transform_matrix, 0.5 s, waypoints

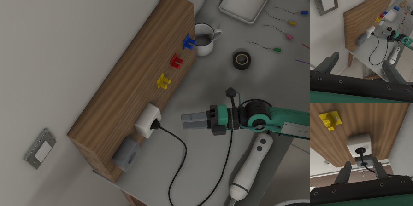R 557 -166 149, 90 44 -1, -2 0 -100, 52. L 606 239 415, 24 -72 -65, -93 -37 6, 110. Camera 308 306 1560, 23 -32 -92, -91 -39 -9
right matrix: 0.441 -0.018 0.897 0.557 -0.897 0.003 0.441 -0.166 -0.011 -1.000 -0.014 0.149; gripper: 0.052
left matrix: 0.287 -0.927 0.242 0.606 -0.592 -0.370 -0.716 0.239 0.753 0.063 -0.655 0.415; gripper: 0.110

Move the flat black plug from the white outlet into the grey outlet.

right matrix: 0.445 -0.002 0.896 0.557 -0.896 -0.001 0.445 -0.162 0.000 -1.000 -0.002 0.147
left matrix: 0.286 -0.927 0.242 0.606 -0.592 -0.370 -0.716 0.239 0.753 0.062 -0.655 0.415
